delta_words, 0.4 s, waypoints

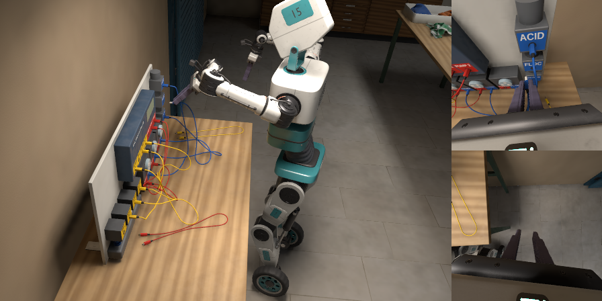R 179 1083 2198, -24 97 6, 26 0 97, 32. L -183 1021 1775, -69 72 -1, -1 0 100, 11. Base. Camera 1274, 3 59 80, 100 -6 0

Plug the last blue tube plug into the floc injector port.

R right 0 tipaway 0 L right 2 down 11 away 22 cw 5 tipleft 4 close 10 B500500500
